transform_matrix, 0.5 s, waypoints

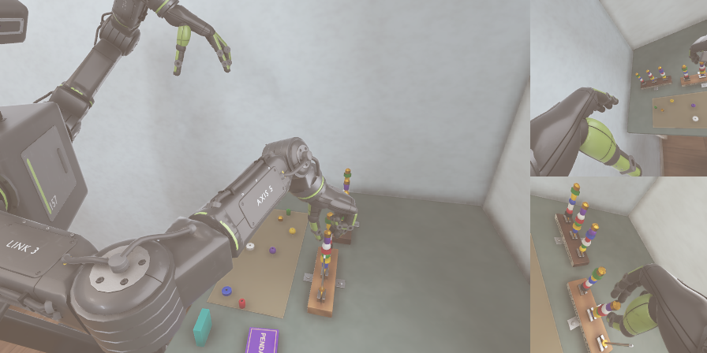R 627 -167 139, -1 0 -100, 99 17 -1, 22, tips 14 28 124, 24 65 125, 6 65 125, -10 41 65, -22 39 59. L 425 141 438, 0 0 -100, -100 0 0, 96, tips 15 12 123, 21 -106 124, 4 -106 125, -13 -107 122, -28 -104 102. Base. Camera 393 -632 544, 19 86 -47, 97 -24 -4
right matrix: -0.168 0.986 -0.005 0.627 0.986 0.168 0.000 -0.167 0.001 -0.005 -1.000 0.139; gripper: 0.022; thumb: 0.014 0.028 0.124; index: 0.024 0.065 0.125; middle: 0.006 0.065 0.125; ring: -0.010 0.041 0.065; little: -0.022 0.039 0.059
left matrix: 0.001 -1.000 -0.002 0.425 -1.000 -0.001 0.000 0.141 0.000 0.002 -1.000 0.438; gripper: 0.096; thumb: 0.015 0.012 0.123; index: 0.021 -0.106 0.124; middle: 0.004 -0.106 0.125; ring: -0.013 -0.107 0.122; little: -0.028 -0.104 0.102
base: 0.000 0.000 0.000

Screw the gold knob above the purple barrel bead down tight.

right matrix: -0.165 0.986 -0.006 0.627 0.986 0.165 0.000 -0.167 0.001 -0.006 -1.000 0.139; gripper: 0.007; thumb: 0.015 0.036 0.125; index: 0.024 0.057 0.125; middle: 0.006 0.058 0.125; ring: -0.010 0.040 0.066; little: -0.021 0.039 0.059
left matrix: 0.001 -1.000 -0.002 0.425 -1.000 -0.001 -0.001 0.141 0.001 0.002 -1.000 0.438
